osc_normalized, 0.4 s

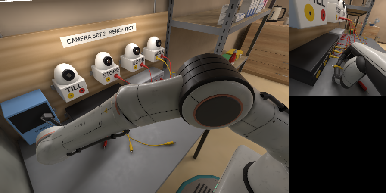R 703 249 812, 46 -18 -87, -2 -98 20, 0, tips 26 52 154, 26 78 156, 9 64 89, -14 62 79, -31 60 72. Base. Camera 240 401 1344, 55 -55 -63, -71 -71 0

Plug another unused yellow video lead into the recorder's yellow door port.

[0.016, -0.002, -0.003, -0.012, -0.004, -0.013, 1.00, -0.013, -0.085, 0.052, -0.019, 0.081, 0.058, 0.000, 0.005, -0.009, 0.002, 0.006, -0.014, -0.005, 0.003, -0.011, 0.000, 0.000, 0.000]
